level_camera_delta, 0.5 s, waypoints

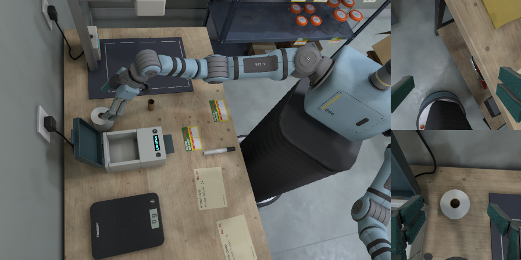R -166 767 428, -58 80 -15, -25 0 97, 98. L 529 818 -120, -29 94 -17, -93 -24 29, 120. Camera 1800, 16 90 41, 98 -17 0

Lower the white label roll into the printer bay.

R499527500500501501500 L500527499
